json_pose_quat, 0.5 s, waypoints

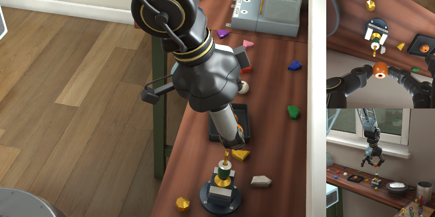R 702 16 181, 38 15 -91, -31 95 2, 26, tips 0 -26 176, 30 95 177, 0 23 178, -30 99 175. Camera 695 -502 688, -16 72 -68, 98 22 0
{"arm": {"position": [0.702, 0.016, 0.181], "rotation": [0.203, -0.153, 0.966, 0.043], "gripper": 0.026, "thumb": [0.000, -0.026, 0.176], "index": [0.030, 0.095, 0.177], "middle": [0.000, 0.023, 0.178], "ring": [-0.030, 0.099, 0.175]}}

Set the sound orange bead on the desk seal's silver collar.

{"arm": {"position": [0.698, -0.003, 0.177], "rotation": [0.203, -0.167, 0.964, 0.050], "gripper": 0.011, "thumb": [0.000, -0.017, 0.173], "middle": [0.000, 0.010, 0.173], "ring": [-0.030, 0.095, 0.176]}}
